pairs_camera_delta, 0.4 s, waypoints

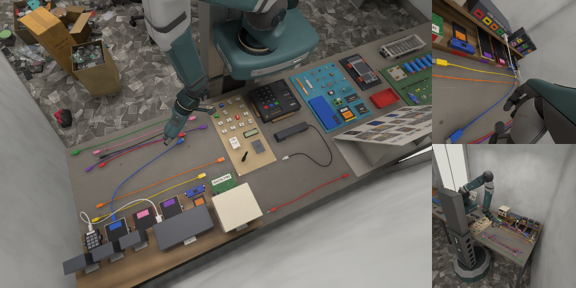R -162 -35 835, -27 22 94, -53 78 -33, 13, tips 18 27 107, 18 67 108, 7 43 74. Base. Camera 1690, 3 -38 -93

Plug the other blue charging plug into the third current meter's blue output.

position x=+0 y=-1 z=+7 rotation rx=+0.5 ry=+0.1 rz=-0.2 grip=+1 thumb thumb_x=-1 thumb_y=-3 thumb_z=+0 index index_x=+0 index_y=+3 index_z=+0 middle middle_x=+0 middle_y=+0 middle_z=-1 | base forward=+0 left=+0 turn_left=+0.0
